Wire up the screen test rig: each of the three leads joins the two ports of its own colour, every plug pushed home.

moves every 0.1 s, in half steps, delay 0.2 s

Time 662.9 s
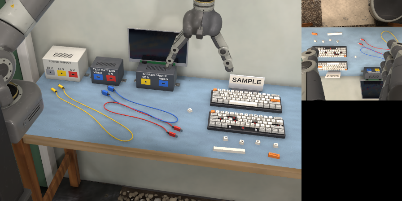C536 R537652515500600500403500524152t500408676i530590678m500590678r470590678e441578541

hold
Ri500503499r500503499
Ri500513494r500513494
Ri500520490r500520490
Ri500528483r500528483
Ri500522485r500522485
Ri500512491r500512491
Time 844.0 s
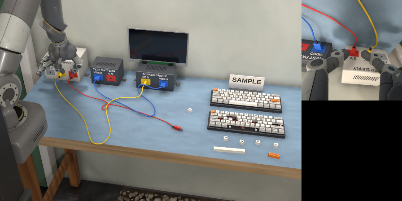C536 R410722619504594535400502509028t500481676i530626655m500533678r470625657e419579535

hold
hold
Ri500495505m500494500r500498502
Rr500489509
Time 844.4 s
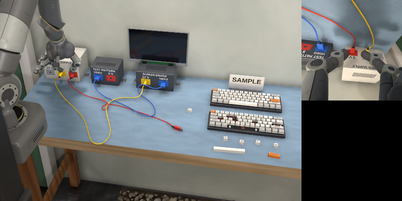C536 R410719616504594534400502508028t500481676i530626655m500533678r470625657e419576532

Rr500483514
hold
Rr500481512
Rr500481511
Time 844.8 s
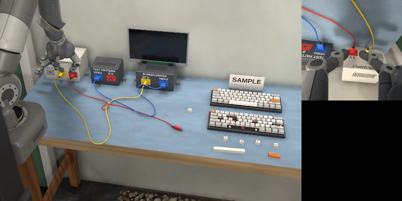C536 R410719616504594534400501509023t500481676i530622659m500527678r470616665e419576532

Rr500480510
Rr500480509
Rr500479507
Rr500479506
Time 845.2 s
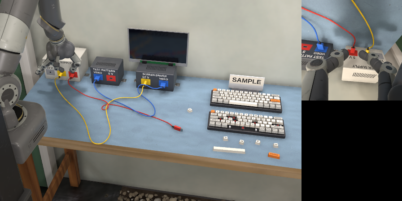C536 R410719616504594534400501509022t500481676i530621660m500527678r470594678e419576532

Rr500479505
Rr500478504
R503500498500502500500r500478502
R522502486497510499500r500478501
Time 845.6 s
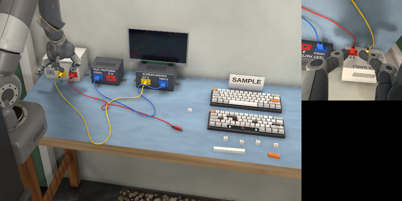C536 R410719616504594534400501509022t500481676i530621660m500527678r470569686e419576532

R544502475496522500500r500478500
R560504468496530500500r500479499
R566506462494534501500r500482498
R567506461494536501500r500487497
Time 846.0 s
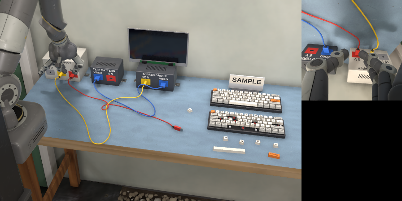C536 R415719613507595532402502517022t500481676i530621660m500527678r470542689e419576531

R569506460495536503500r500491497
R567506461495534503500r500493497e524500485
R568506462494534501500r500493497e525502487
R570506461495536503500r500493497
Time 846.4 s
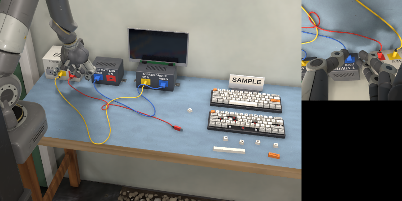C536 R430721604513596525410501543022t500481676i530621660m500527678r470523686e421575528

R570506461495536503500r500493496
R569506460495534503500r500494496
R568506462495534503500r500495496
R568506462496536505500r500495496
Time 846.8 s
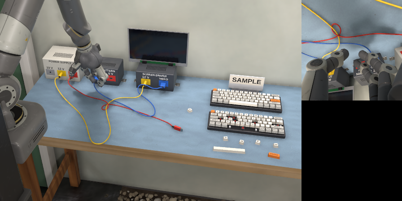C536 R447722594517597517427501568022t500481676i530621660m500527678r470514681e428576524

R570506461496536505500r500495496
R572506460498534504500
R570506461498534504500
R567506461498536504500
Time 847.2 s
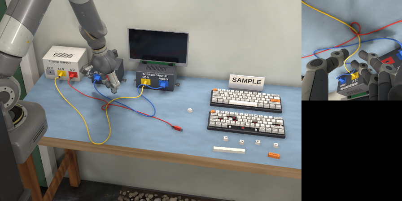C536 R461723586517598510445501584022t500481676i530621660m500527678r470508677e433577522

R570504461499536506500
R570504461499534506500
R569506460499534506500
R569506460499534506500
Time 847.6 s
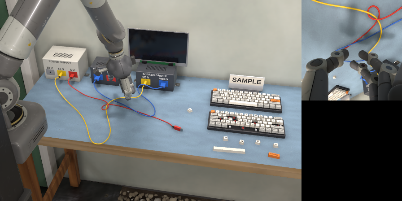C536 R476725577515599504470501595022t500481676i530621660m500527678r470506675e439579518

R570506461499534506500
R570506461499536506500
R572506460500536504500e537522477
R569506460501534506500
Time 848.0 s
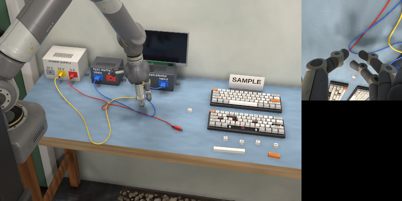C536 R492726568511599500496501600022t500481676i530621660m500527678r470506675e447583515

R569506460501534506500
R570506461502536503500
R569506460502536503500
R569506460503534505500
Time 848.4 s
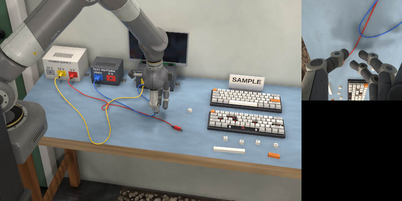C536 R508727559505600498524501597022t500481676i530621660m500527678r470506675e455589510

R566506462503532505500
R552506470502526503500
R538502479503518501500
R520500490502510499500
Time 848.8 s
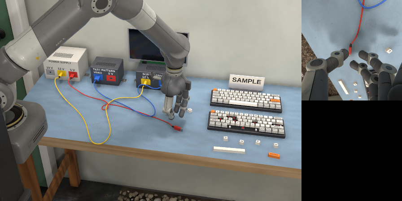C536 R523729550501600499549501587022t500481676i530621660m500527678r470506675e462595506

hold
hold
hold
R491516508508500495500
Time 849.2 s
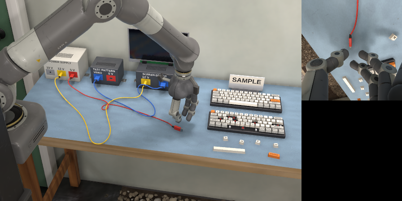C536 R528729547500600500557500582022t500481676i530621660m500527678r470506675e464597504

R484532517517500489500
R483536515516500488500
R489530509511502491500
R496524505
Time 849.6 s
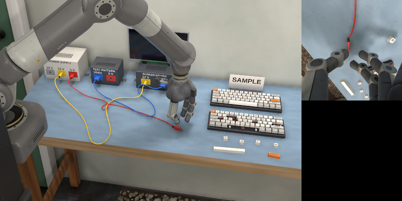C536 R526733549504600506556493582022t500481676i530621660m500527678r470506675e464597503

R498516501
R499508498
hold
R500500500
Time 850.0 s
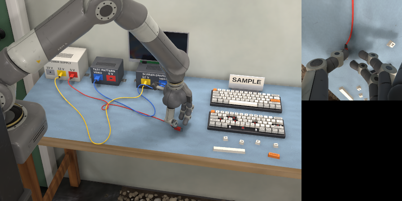C536 R525738551508599511557487581022t500481676i530621660m500527678r470506675e465598503

hold
hold
R497502495t500501500
R493506488497500502500
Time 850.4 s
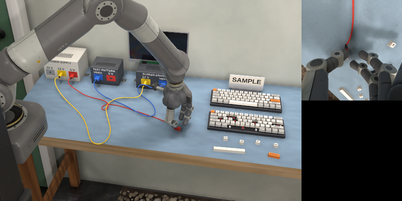C536 R525738551508599511557487581022t500481676i530621660m500527678r470506675e465598503

R492508486494500506500
R493510488491500508500t500499500
R492516486486500508500t500498500
R493522488486498508500
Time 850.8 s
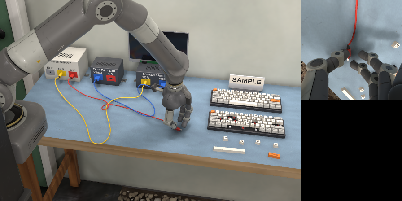C536 R524739549506599509557490582021t500482676i530621660m500527678r470506675e465598503

R495516492
R498506497
R499506498t500499501
Rt500498502
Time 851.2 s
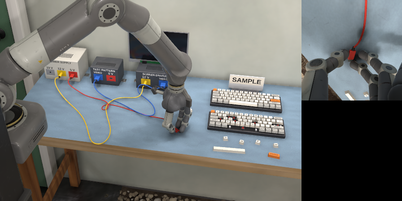C536 R522743546501600501557499582021t500482675i530621660m500527678r470506675e467601506

Rt500497503
R500506500502500499500t500496504m500500501r500499501
Rt500494504
Rt500494503
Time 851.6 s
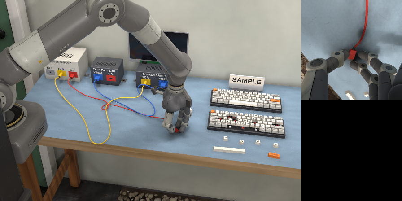C536 R522742546501600500557499582021t500483675i530621660m500527678r470506675e467601506

Rt500493502r500500499
R499504498t500493501
R499498498t500493499m500500499
R499494498500504500500t500494498
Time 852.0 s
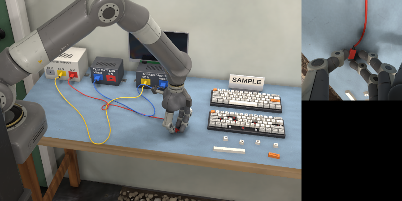C536 R522742546501600501557499582022t500482677i530621660m500527679r470505676e466601506

R498490501500508500500t500499497
R498492501502516499500t500503499
R498496501500524500500t500505500
R498500501500524500500
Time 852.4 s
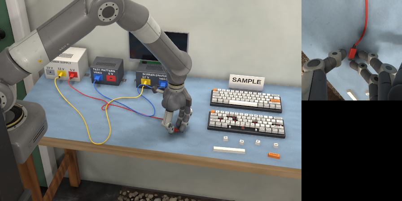C536 R522741546501600501559499580027t500476676i530621660m500527678r470506675e466600506

R499500503500518500500
R498500501500510500500
hold
hold
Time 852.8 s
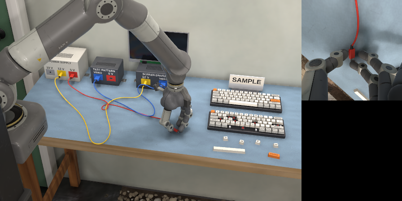C536 R522741546501600501572499570023t500480675i530621660m500527678r470506675e465599508

R496500498500496500500
R491500494500492500500
R494502494500492500500
R498506497
